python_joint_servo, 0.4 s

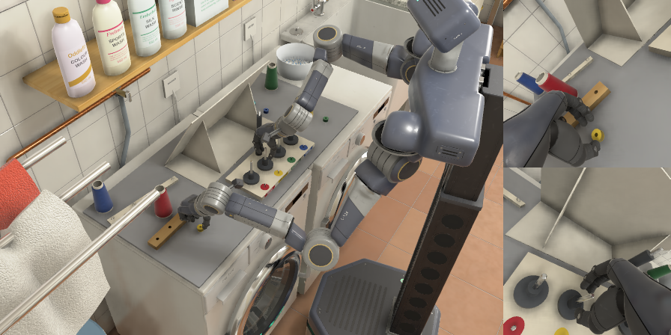R joints 6 86 -108 90 51 -88 117, 491 -4 91, 0 1 -100, 90 -43 0, 30, tips 15 24 124, 24 69 125, 6 70 126, -10 41 61, -22 39 55. L joints 50 42 -48 73 49 -69 -29, 583 312 46, 0 -1 -100, -91 41 0, 30, tips 15 -24 124, 24 -69 125, 7 -70 126, -10 -40 66, -21 -39 59. Torso joints 634. Base. Camera 68 1162 1229, 27 -66 -70, -93 -38 0
right.servo_j([0.100, 1.495, -1.877, 1.572, 0.890, -1.531, 2.047])
right.gripper.move(0.030)
right.move_thumb(0.015, 0.024, 0.124)
right.move_index(0.024, 0.069, 0.125)
right.move_middle(0.006, 0.070, 0.126)
right.move_ring(-0.010, 0.041, 0.061)
right.move_little(-0.022, 0.039, 0.055)
left.servo_j([0.867, 0.741, -0.833, 1.266, 0.847, -1.211, -0.501])
left.gripper.move(0.030)
left.move_thumb(0.015, -0.024, 0.124)
left.move_index(0.024, -0.069, 0.125)
left.move_middle(0.007, -0.070, 0.126)
left.move_ring(-0.010, -0.040, 0.066)
left.move_little(-0.021, -0.039, 0.059)
torso.move(0.634)
base.move(0.000, 0.000, 0.000)

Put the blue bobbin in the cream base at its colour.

right.servo_j([0.133, 1.587, -1.798, 1.661, 0.976, -1.618, 2.034])
right.gripper.move(0.031)
right.move_middle(0.006, 0.071, 0.126)
right.move_ring(-0.010, 0.040, 0.066)
right.move_little(-0.022, 0.039, 0.058)
left.servo_j([0.865, 0.738, -0.831, 1.264, 0.845, -1.209, -0.504])
left.move_middle(0.007, -0.069, 0.126)
torso.move(0.636)
